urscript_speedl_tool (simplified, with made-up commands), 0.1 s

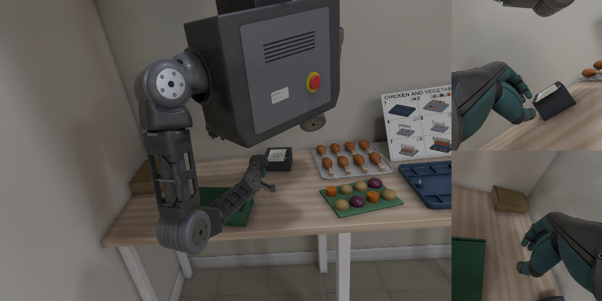R -101 392 976, 1 100 0, -69 0 72, 30, tips 15 24 124, 24 69 125, 7 70 126, -10 40 66. L 60 577 994, 22 66 72, -20 75 -63, 19, tips 15 -30 124, 21 -64 125, 4 -64 125, -13 -65 122. Base. Camera 680, -8 42 90, 98 18 0

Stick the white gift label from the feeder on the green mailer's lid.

right: speedl(in_tool([0.000, 0.000, 0.000, 0.00, 0.00, 0.00]), a=5)
right: rq_move(175)
right: set_thumb([0.000, 0.000, 0.000])
right: set_index([0.000, 0.000, 0.000])
right: set_middle([0.000, 0.000, 0.000])
right: set_ring([0.000, 0.000, 0.000])
left: speedl(in_tool([0.063, -0.086, 0.139, 0.14, -0.02, 0.01]), a=5)
left: rq_move(203)
left: set_thumb([0.000, 0.000, 0.000])
left: set_index([0.000, 0.000, 0.000])
left: set_middle([0.000, 0.000, 0.000])
left: set_ring([0.000, 0.000, 0.000])
set_base([0.000, 0.000, 0.00])
